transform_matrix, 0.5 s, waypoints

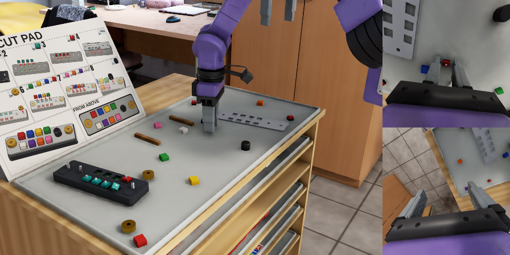R 501 -1 248, 0 0 -100, 0 100 0, 94. L 445 303 25, 0 0 -100, -56 83 0, 28. Base. Camera -256 939 469, 70 -57 -43, -63 -77 -1
right matrix: -1.000 0.001 -0.002 0.501 0.001 1.000 0.000 -0.001 0.002 0.000 -1.000 0.248; gripper: 0.094
left matrix: -0.829 -0.559 -0.003 0.445 -0.558 0.830 -0.002 0.303 0.004 0.000 -1.000 0.025; gripper: 0.028
base: 0.000 0.000 0.000

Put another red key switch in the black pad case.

right matrix: -1.000 0.001 -0.001 0.501 0.001 1.000 0.000 -0.001 0.001 0.000 -1.000 0.248
left matrix: -0.829 -0.559 -0.002 0.444 -0.559 0.829 -0.002 0.304 0.003 0.000 -1.000 0.030; gripper: 0.000
